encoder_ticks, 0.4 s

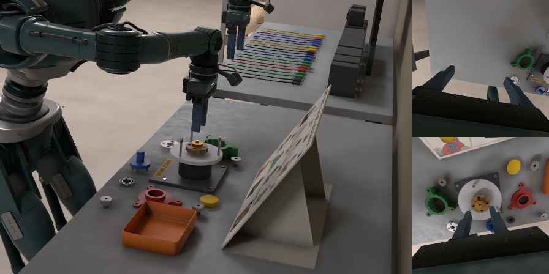R joints 94 20 -96 94 -86 85 -107, 450 -36 965, -1 0 -100, 1 -100 0, 40. L joints 113 66 -102 101 -79 97 -145, 440 352 1062, 0 0 -100, 0 -100 0, 110. Torso joints 405. Base. Camera 841 -1533 1540, -22 90 -37, 96 27 8
3116,2275,955,3116,1067,3020,828,40,3328,2800,888,3198,1144,3149,395,110,405,0,0,2048

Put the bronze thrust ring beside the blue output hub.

3094,2272,941,3112,1044,2999,829,40,3329,2800,888,3198,1144,3149,395,110,405,0,0,2048
